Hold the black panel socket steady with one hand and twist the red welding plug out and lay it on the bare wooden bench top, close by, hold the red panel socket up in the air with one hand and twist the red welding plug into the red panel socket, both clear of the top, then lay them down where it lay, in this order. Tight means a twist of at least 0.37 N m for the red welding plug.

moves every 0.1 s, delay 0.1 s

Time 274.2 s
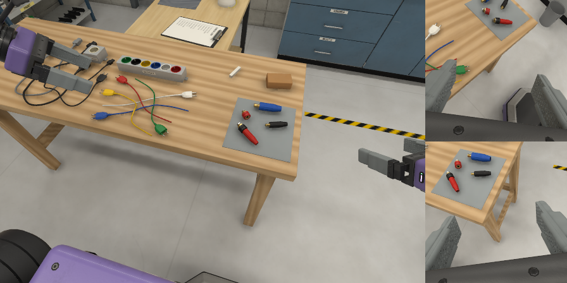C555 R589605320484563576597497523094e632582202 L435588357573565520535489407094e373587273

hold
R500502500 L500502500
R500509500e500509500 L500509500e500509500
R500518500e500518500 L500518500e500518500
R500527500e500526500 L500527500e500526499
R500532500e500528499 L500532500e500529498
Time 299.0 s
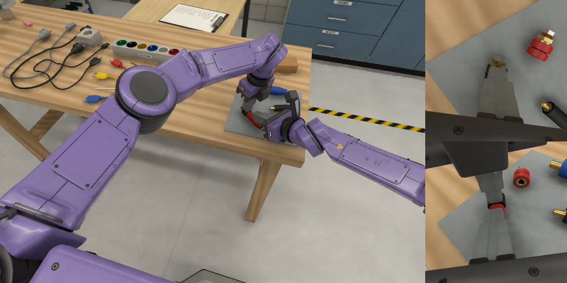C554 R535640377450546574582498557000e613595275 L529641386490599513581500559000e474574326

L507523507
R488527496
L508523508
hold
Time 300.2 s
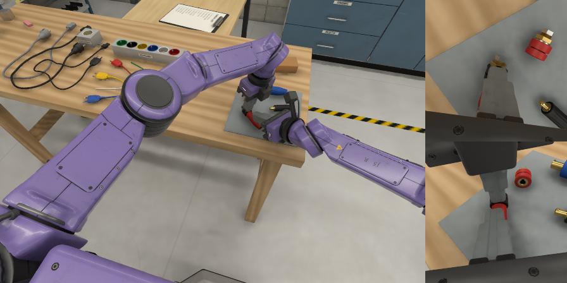C554 R535640377450546574582498557000e613595275 L530641387490599513581501559000e476575325

L510524509
hold
hold
hold
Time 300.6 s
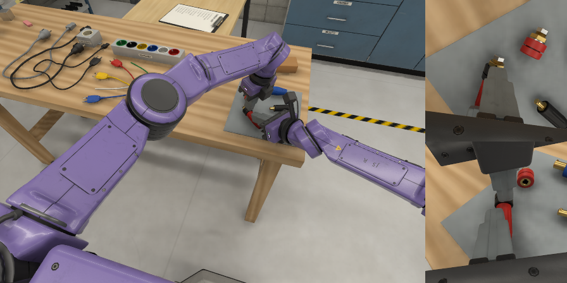C554 R534640377450545574582498557000e613596275 L531641388490599513581500559000e478576324

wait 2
R494524499 L504520504
R496520499 L502516502
R498514499 L501511501
R499509499 L500506499
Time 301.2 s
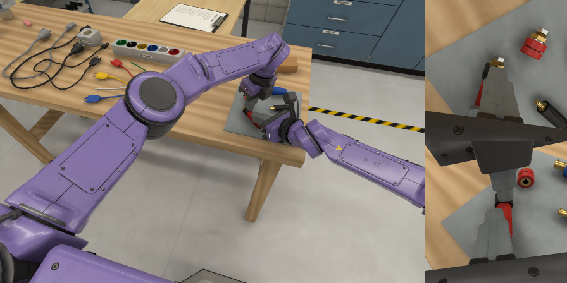C554 R534640376450546573582499557000e613595274 L531641387491599513581500559000e477575324

R500503498494499500500 L500501499
R500498498495499500510 L500497499500500499510
R502495498496500500508 L500495499502501497500
R504492498497501501510 L499493499504503494508
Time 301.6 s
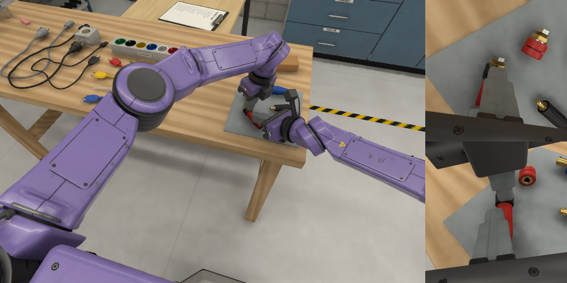C555 R533640373448549570581502558001e613591272 L531641384491599513581499559008e473572323

R504492497497503503500 L497494498507505489500
R506494497496505506507 L496497497509507485503
R508497496495507508500 L495500496511508482500
R510499496494508509500 L496501495511509480500
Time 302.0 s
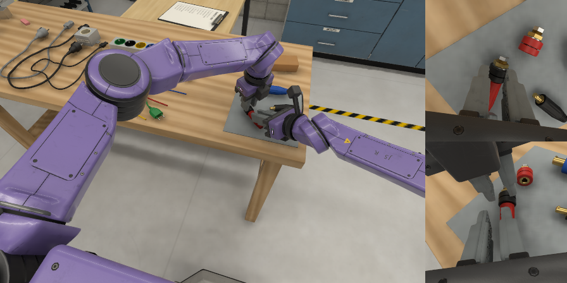C555 R534637372449550570583506556014e614589271 L530639384501598519583488555019e462568326

R510499496495507509500 L497500495512509480500
R509499496495506507500 L497500494511508481500
R506499497497504505500 L497500495508506486500
hold
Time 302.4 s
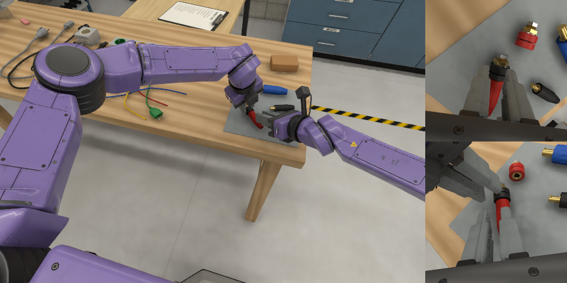C555 R537636371450549571586517549014e616591268 L528639383523592531583465544019e443568329

hold
hold
R500501500
L500501500
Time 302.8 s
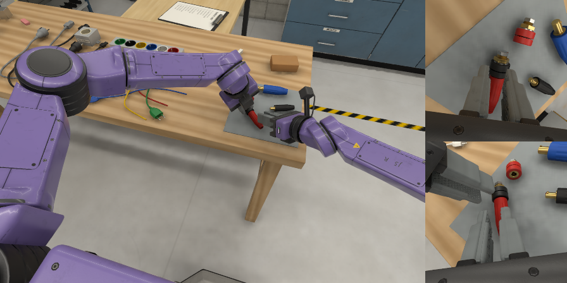C555 R538636371450549571586520547014e617591267 L528639382531589533581457540019e438569329

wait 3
L500501500
hold
L500501500
hold
hold
R499502503500501500500 L501502501500501500500
R498503506 L502503502
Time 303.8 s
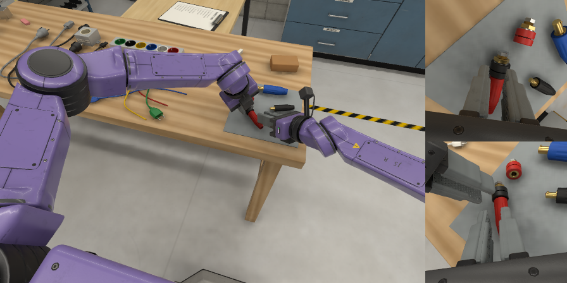C555 R538637371450549571586520547014e617591267 L528639382531589533581457540019e438569329

R497505509500502500500 L503504503500502500500
R496506510500502500500 L504504504500502500500
R497506510500502500500 L504504504500502500500
R497505508500502500500 L504503503
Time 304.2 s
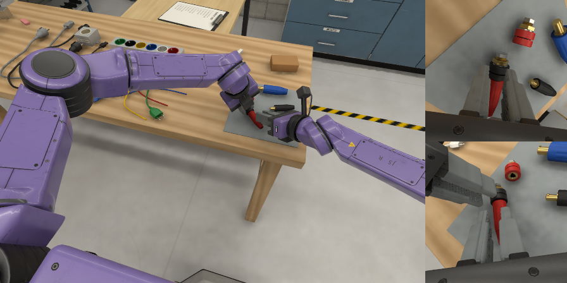C555 R538638373451549572587520545014e615593269 L529640383531589533582457539019e439570329

R498506505 L503504503500501500500
R498507502 L503505502
R498507501 L502507502
R499507501 L502508502
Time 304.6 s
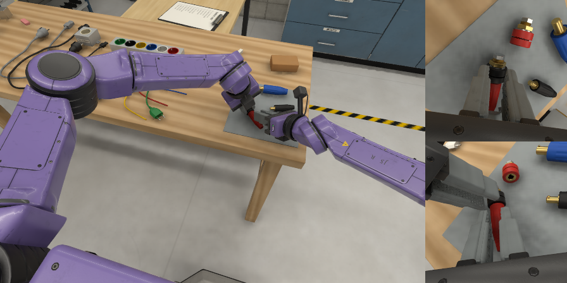C555 R537640375452549573588520544014e614594271 L530641384531589532582457538019e440571329

R499509501 L502508501
R498511501 L502510502
R497513501 L502512502
R496515501 L502513502
